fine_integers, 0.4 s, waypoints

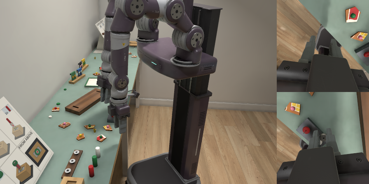R 375 -22 97, 18 10 -98, 48 -88 0, 19. L 385 219 89, 0 0 -100, 11 -99 0, 36. Base. Camera 655 983 678, -37 -81 -46, -91 42 1
37548,-2150,9717,-29823,-7564,-3129,1868,38477,21899,8894,-31330,-1751,-44,3587,0,0,0

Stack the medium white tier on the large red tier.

35752,3476,8089,-28982,-9744,-3027,42,38434,21929,8897,-31339,-1751,-46,3587,11,2,0
